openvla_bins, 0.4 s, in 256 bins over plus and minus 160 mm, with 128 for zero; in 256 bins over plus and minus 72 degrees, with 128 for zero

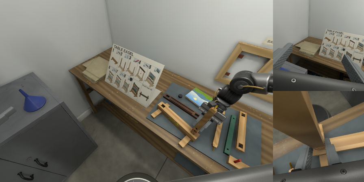R 318 182 601, -51 80 31, -61 -59 52, 27. L -464 47 385, 29 -67 69, 95 31 -10, 110. Base. Camera 695, 0 -66 -75

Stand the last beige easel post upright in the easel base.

131 124 126 128 128 128 93 128 128 128 128 128 128 255 128 128 128
